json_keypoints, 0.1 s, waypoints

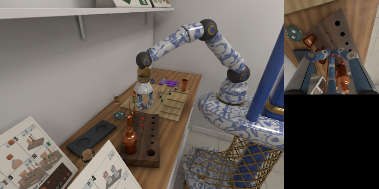R 425 418 162, 1 3 -100, -86 51 1, 7, tips 0 -10 146, 10 6 146, -11 7 146. Base. Camera 44 969 616, 50 -71 -49, -82 -57 -1
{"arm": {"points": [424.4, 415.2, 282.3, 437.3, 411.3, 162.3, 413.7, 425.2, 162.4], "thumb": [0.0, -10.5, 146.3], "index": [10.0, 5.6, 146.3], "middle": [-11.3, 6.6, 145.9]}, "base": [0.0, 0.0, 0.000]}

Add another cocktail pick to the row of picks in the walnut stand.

{"arm": {"points": [424.4, 415.5, 278.1, 434.2, 413.5, 158.1, 417.0, 423.7, 158.2], "thumb": [0.0, -2.9, 142.4], "index": [-0.4, -0.5, 140.4], "middle": [-0.7, 0.7, 140.3]}, "base": [0.0, 0.5, 0.000]}
